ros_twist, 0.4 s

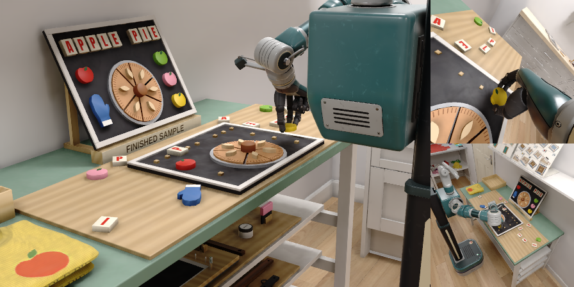R 368 -303 72, -1 -2 -100, 5 -100 2, 41, tips 15 16 124, 24 72 126, 6 72 125, -10 42 56, -22 42 51. Base. Camera -315 964 480, 56 -77 -30, -81 -58 -2

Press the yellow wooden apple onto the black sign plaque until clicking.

twist: {linear: {x: -0.031, y: -0.018, z: -0.046}, angular: {x: 0.01, y: -0.01, z: -0.02}}
gripper: {position: 0.026}
thumb: {thumb_x: 0.000, thumb_y: 0.000, thumb_z: 0.000}
index: {index_x: 0.000, index_y: 0.000, index_z: 0.000}
middle: {middle_x: 0.000, middle_y: 0.000, middle_z: 0.000}
ring: {ring_x: 0.000, ring_y: 0.000, ring_z: 0.000}
little: {little_x: 0.000, little_y: 0.000, little_z: 0.000}
cmd_vel: {linear: {x: 0.000, y: 0.000}, angular: {z: 0.000}}
